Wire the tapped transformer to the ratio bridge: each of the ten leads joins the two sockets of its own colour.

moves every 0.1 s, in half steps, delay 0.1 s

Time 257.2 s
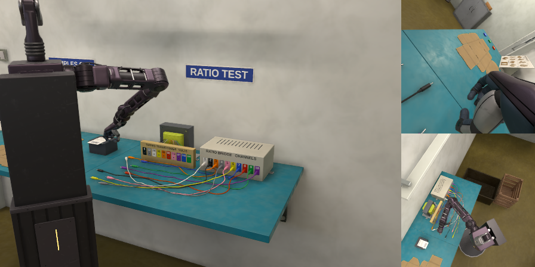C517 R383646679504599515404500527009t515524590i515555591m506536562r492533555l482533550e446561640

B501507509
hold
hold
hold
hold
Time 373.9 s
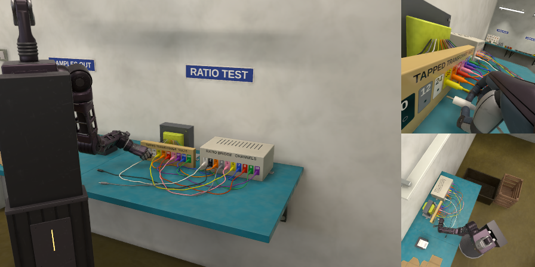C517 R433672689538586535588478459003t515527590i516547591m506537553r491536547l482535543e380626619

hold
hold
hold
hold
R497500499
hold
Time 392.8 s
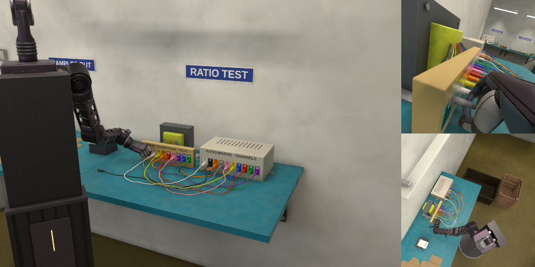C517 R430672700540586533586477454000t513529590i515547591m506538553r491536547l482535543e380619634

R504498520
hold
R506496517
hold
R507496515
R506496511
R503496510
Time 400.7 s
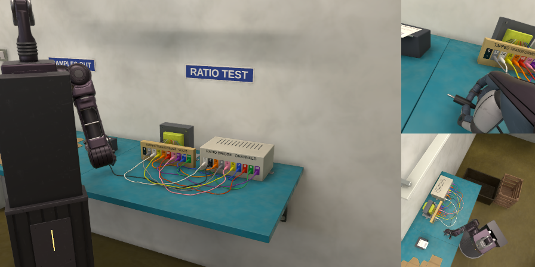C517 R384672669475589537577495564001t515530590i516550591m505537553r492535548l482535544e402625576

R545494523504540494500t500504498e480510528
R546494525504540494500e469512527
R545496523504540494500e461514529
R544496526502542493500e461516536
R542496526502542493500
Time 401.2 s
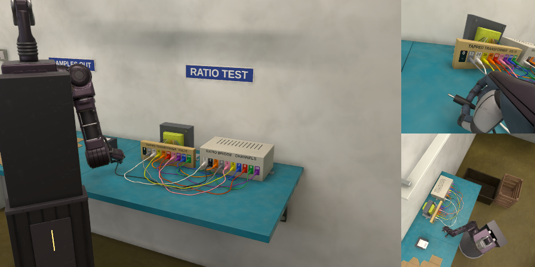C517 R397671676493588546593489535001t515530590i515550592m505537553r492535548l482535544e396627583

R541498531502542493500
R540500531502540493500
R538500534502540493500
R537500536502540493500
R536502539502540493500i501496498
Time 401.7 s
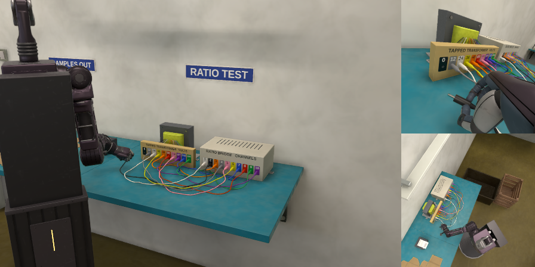C517 R407671683514587546599484501001t515530590i515550592m505537553r492535548l482535544e387630597

R536502541500542494500e456492586
R536502541500542494500t500505498e450486592
R532504540500540494500t501506497i501494497r499501499e454478597
R528504535500536494500t501507497e469474592
R524502530498530494500t501508496i501493496l500500499e478470583
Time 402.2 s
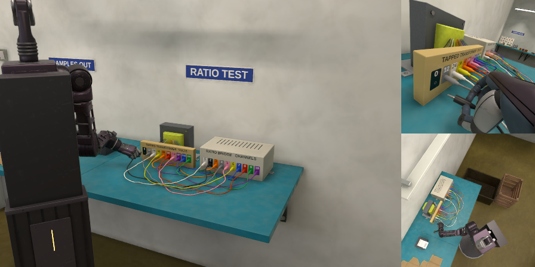C517 R416672692531586540594480471001t515530590i515550591m505537553r492536548l482535544e378627614

R514500518499518496500i502492496m500501499e488480552
Rt500505497i501495497
Rt500503498i500497498
Rm500500501l500500501
hold
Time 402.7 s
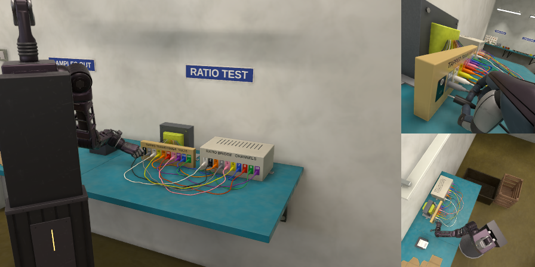C517 R420672696539586535588477458001t515530590i515550591m505538553r491536547l482535543e375623625

Rt501504499m500499501r500500501
hold
R499498496
hold
hold
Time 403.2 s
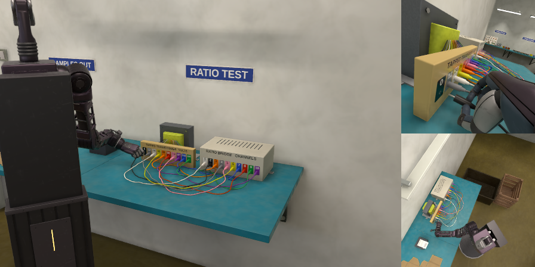C517 R420672696538586535588477458001t515530590i515550591m505537554r491536548l481535544e375623625

hold
R504502505
R506504513500498500500e501492515
R507504515e497492518
R504502511e494492515
R502500508
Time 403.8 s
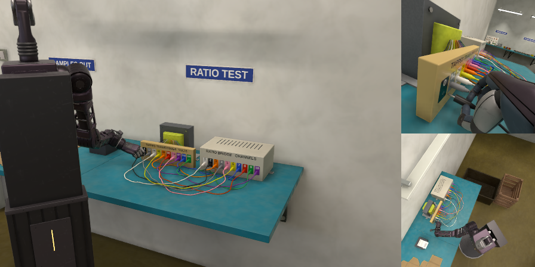C517 R421673698538586535588477459001t515530590i515550591m505537554r491536548l481535544e375622628

R502498508
R502498506
R502498506
hold
hold
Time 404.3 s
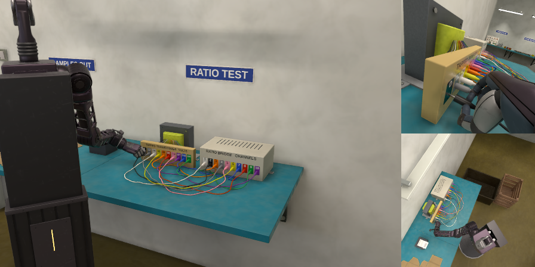C517 R421673700538586535588477459001t515530590i515550591m505537554r491536548l481535544e375621630

hold
R501500497t501507497i501493497m500500501r500499500
Rt501511494i502490495l501500500
R503500497t501512493i502489494m500500499r500500499
R503500497
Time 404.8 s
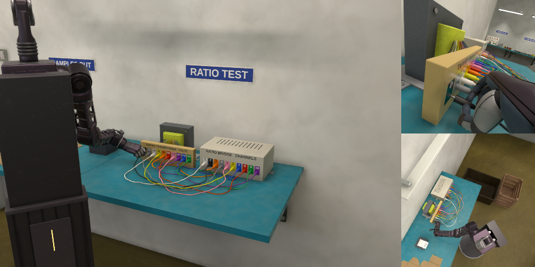C517 R422673700538586535588477459000t515530590i515549591m505537554r491535548l482535544e376621630

R504500499t502514492i503488493l500500499
R504500501t502516491i503486492m500501499
R505500503t503519488i504484489
R506500506t503521486i504482487
R507500508t504523484i505480485
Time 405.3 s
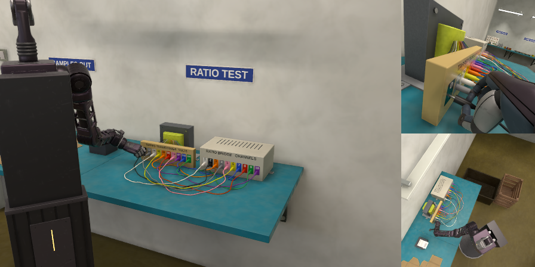C517 R422673700538586535588477459001t515530590i515549591m505538552r491536547l482535543e376621630

R508500512t504525482i505479483
R509500514
R509500516
R512500517
R514500518
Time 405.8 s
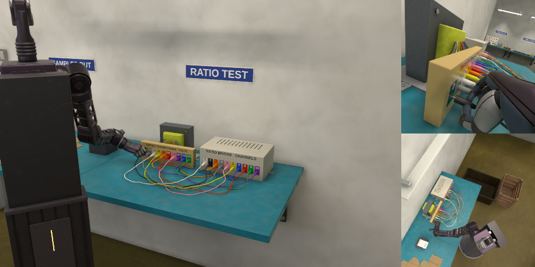C517 R422672701539585535588477459000t514531590i515548591m505538552r491536547l482535543e377620633

R514504518
R514504518
R512504517
R510504518
R510504518
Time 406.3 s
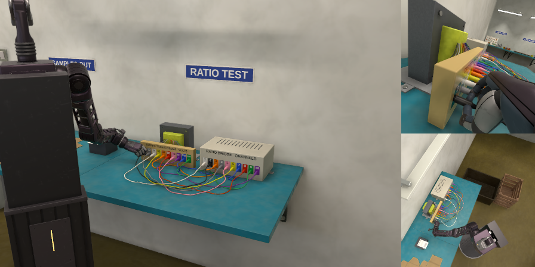C517 R423672703539585534588477458000t513531590i515549591m505538552r491536547l482535543e377618635

R511502515
R513504515
R513504513
R511504509
R509504508
hold
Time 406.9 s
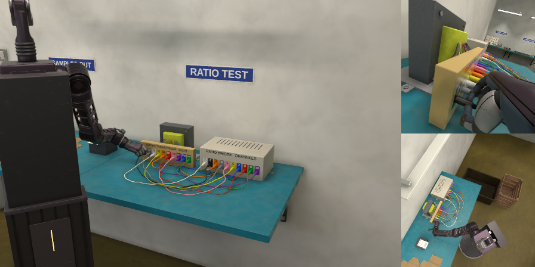C517 R423672703539585535588477459000t513531590i515549591m505538552r491536547l482535543e377619635

R509504508
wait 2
Rt503513493i503488493
Rt499500500i500499500
Rt500498500i500502500
Rt500496500i499504500
Rt501497500i499505500
R504504501t501498500
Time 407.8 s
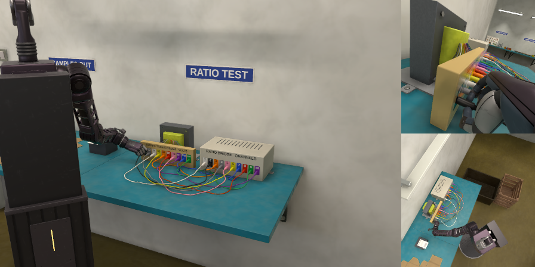C517 R423672704539585535588477459004t512527590i515549590m505538552r491536547l482535543e378618635

Ri499506502
Rt500499500i499507503
Re492498501
Ri499508503e475494506
Re461490510
Ri498509503e458486514
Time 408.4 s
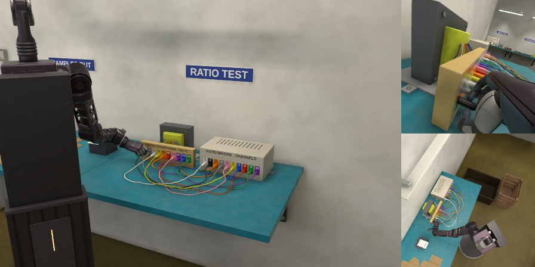C517 R423672704539585535588477459007t513525590i515552590m505538552r491536547l482535543e373617636

Ri498508503e461482517
R505504496i498508503e464478520
Re467476521
Ri498507503e470474524
Re474474525
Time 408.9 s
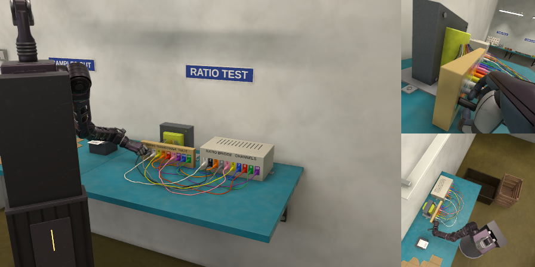C517 R424672705539585535588477459008t513525590i515554591m505538552r491536547l482535543e364612641

Re479472526
Re485472526
Re488470527
Ri499504502e492470528
R500496494e482470523
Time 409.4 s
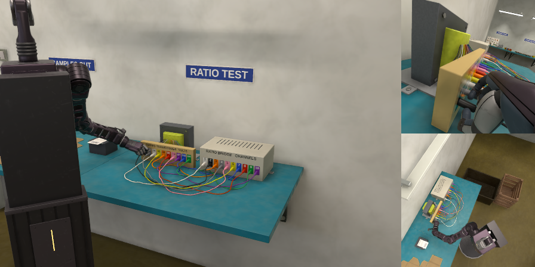C517 R424672704539585535588476459009t513525590i514556592m505538552r491536547l482535543e360605647

R498482488i499503502e469470514
R493462477501500504500i499502501e444460510
R484442465499500504500i500499500e428440511
R471434444499500509500i501496498e415424509
R462438422497502511500t501500500m500499504r500499504l501498502e413414505
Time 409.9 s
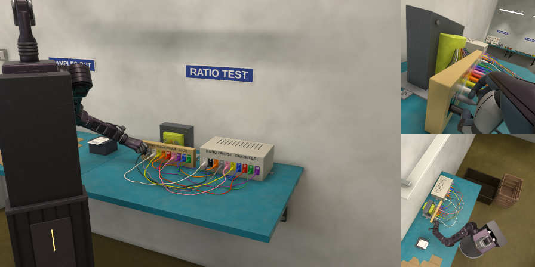C517 R422664700536586535589479460010t513525590i514558593m505538552r491536547l482535543e346593650

R459446412498502513500m500500505r500499503l501498505e423412502
R464452415497502511500t501499501m500500505r501497504l500499503e443412506
R471460431497502511500t501499501m500500505r500498503l500500502e466420511
R480472450499502509500m500499504r500499503l500500501e483436514
R486484471m500499504e492460509
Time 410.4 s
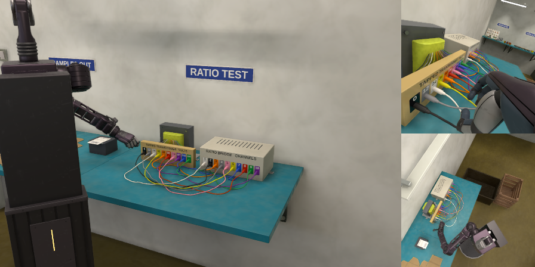C517 R413653682527590533590488459009t514524591i515555591m505537559r492533552l482533547e334573652

Rl500500501e497484503
Rr500500501l501500501
Rl501500501
Rr500501501l500500501
Rl500500502
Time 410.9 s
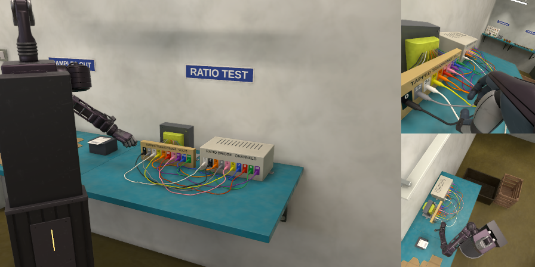C517 R412652679527591533590488459009t514524591i515555591m505536562r492533554l482533548e333571652

hold
Rr500500501
hold
hold
hold
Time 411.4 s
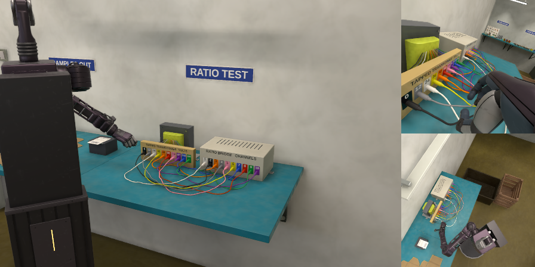C517 R412652679527591533590488459009t514524591i515555591m505536562r492534556l482533550e333572652

done
